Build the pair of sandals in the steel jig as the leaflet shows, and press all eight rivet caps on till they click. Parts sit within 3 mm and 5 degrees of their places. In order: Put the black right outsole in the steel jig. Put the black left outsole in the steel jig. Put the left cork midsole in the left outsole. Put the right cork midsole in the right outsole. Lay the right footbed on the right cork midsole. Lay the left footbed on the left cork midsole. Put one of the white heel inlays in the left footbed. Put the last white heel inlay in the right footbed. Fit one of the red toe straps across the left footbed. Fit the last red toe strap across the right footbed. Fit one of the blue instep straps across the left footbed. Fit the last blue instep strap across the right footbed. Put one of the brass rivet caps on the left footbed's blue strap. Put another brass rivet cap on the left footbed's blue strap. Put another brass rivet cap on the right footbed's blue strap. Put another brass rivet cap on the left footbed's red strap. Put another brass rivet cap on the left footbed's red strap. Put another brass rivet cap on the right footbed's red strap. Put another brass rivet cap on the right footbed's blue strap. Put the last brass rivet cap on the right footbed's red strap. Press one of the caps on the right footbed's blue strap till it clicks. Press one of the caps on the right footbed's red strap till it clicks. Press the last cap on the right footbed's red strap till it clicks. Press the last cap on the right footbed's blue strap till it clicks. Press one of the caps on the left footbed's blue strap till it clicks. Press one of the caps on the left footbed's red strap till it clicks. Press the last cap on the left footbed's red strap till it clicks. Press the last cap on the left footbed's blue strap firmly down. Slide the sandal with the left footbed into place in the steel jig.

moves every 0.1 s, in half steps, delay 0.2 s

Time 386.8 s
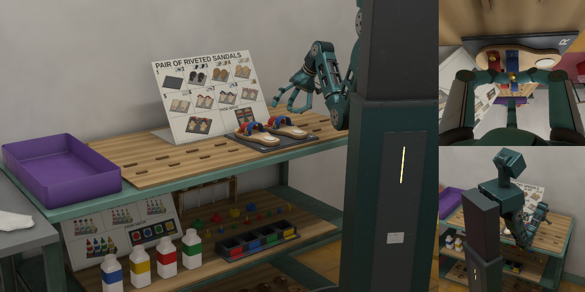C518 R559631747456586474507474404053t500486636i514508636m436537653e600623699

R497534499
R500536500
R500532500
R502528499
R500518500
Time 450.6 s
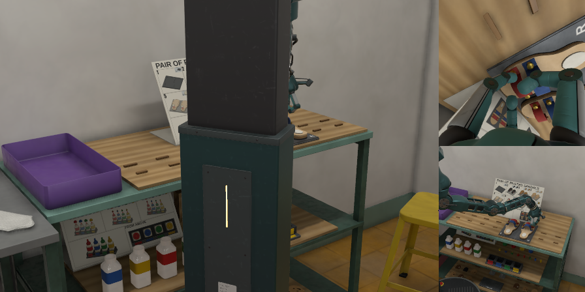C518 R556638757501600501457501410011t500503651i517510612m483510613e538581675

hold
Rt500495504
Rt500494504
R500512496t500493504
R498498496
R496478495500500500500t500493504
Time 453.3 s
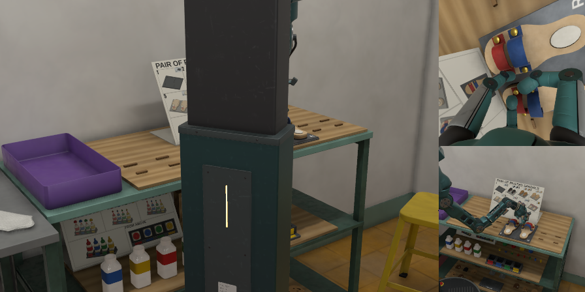C518 R543634740510594533475535410009t500500653i517510612m483510613e530616646

R506528493
R500524500
R499520498
hold
R500518500
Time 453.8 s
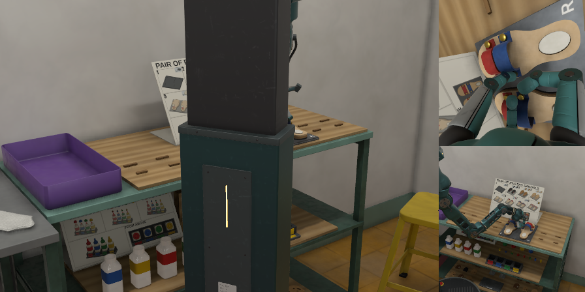C518 R545638737511591540475542413009t500500653i517510612m483510613e530620639

hold
hold
R497496499
R496478500493502503500
R490470497488510507500t500500499
R484474492481518512500
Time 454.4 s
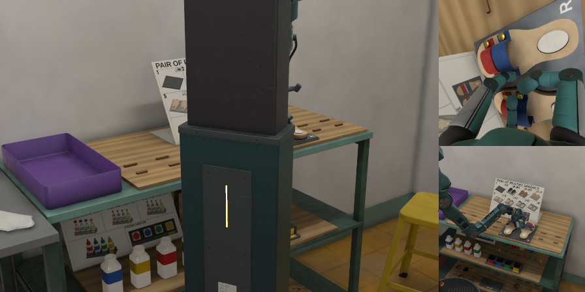C518 R545636737511592538475540412009t500500653i517510612m483510613e530620640

R475486486476522514500
R475494486471524514500
R476502488471524514500
R476504488472524511500
R478508488473522509500
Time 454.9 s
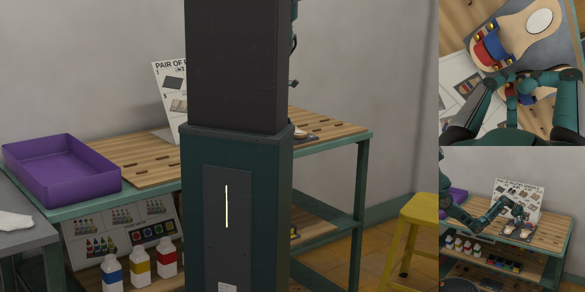C518 R539633733505598517454517413009t500499652i517510612m483510613e527612651

R480512489477520507500
R488522492485514506500
R494528496
R499526498
R500518500t500500501
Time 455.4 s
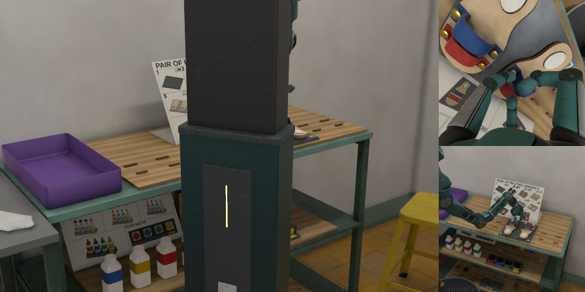C518 R535637731500600501441500419009t500500652i517510612m483510613e526608656

R499516498
hold
Rt500497503
Rt500496503
R498512494t500495503
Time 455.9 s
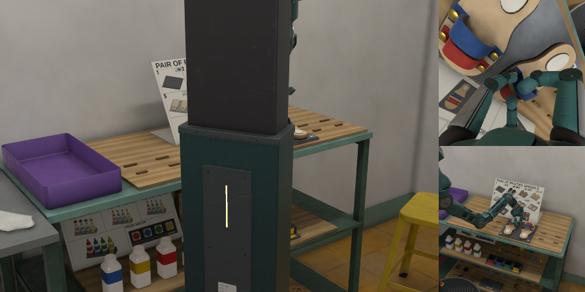C518 R535638731500600502441501419011t500503651i517510612m483510613e526608656

R498498494t500494503
R496482500496498500500t500494503
R488474518497488499500
R478476535500478500500t500501500
R474498537500476500500t500503499
R479518533502480499500
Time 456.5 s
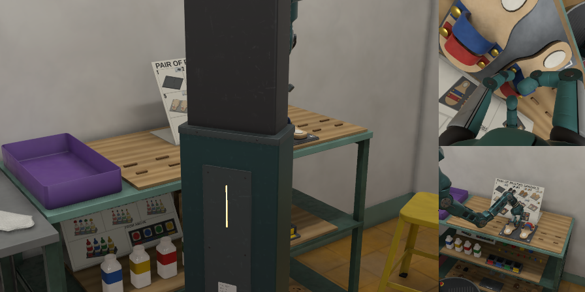C518 R533634733500600500446500416011t500497654i517510612m483510613e525605660

R486528519503488501500
R494526507
R500518500500498500500
R499518498t500498501
R497518499498500501500
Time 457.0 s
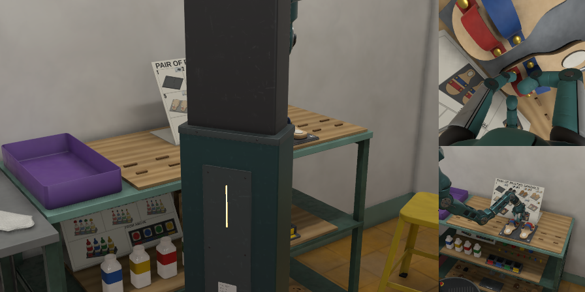C518 R530638739500600501457501410010t500502652i517510612m483510613e524603661

Rt500497502
R498516494t500496502
Rt500495503
R498512494t500494503
R498496494
